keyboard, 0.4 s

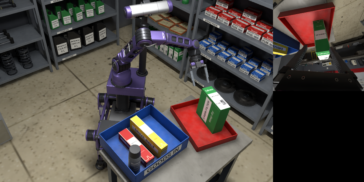R 436 1076 1271, 25 76 -60, 97 -17 18, 80. Camera 1306, 2 67 74, 100 -2 0

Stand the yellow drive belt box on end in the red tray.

> a27 r13 s56 i13 e22 l14
